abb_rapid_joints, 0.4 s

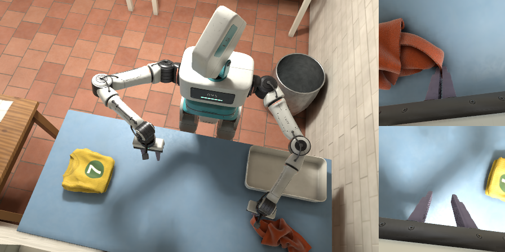R joints 116 53 -102 111 103 -89 56, 438 -232 257, 10 1 -100, 2 -100 -1, 50. L joints 82 39 -102 62 -88 72 15, 569 325 17, 0 1 -100, -15 -99 -1, 4. Torso joints 387. Base. Camera 806 9 1536, -40 -7 -91, -19 98 1
T_ROB_R: MoveAbsJ [116.0,52.9,-102.5,111.4,103.2,-88.6,55.8], vmax, fine, tool0;
T_ROB_R: g_MoveTo 50.3;
T_ROB_L: MoveAbsJ [81.6,38.7,-102.1,62.2,-88.1,71.8,15.3], vmax, fine, tool0;
T_ROB_L: g_MoveTo 3.9;
Set_torso [387.1];
Set_base [0.0,0.0,0.0];

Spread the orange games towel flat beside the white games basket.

T_ROB_R: MoveAbsJ [115.6,57.8,-100.6,116.0,101.5,-84.4,51.0], vmax, fine, tool0;
T_ROB_R: g_MoveTo 54.3;
T_ROB_L: MoveAbsJ [86.7,40.7,-100.4,65.5,-87.6,76.0,13.8], vmax, fine, tool0;
T_ROB_L: g_MoveTo 6.1;
Set_base [-0.1,0.0,0.0];
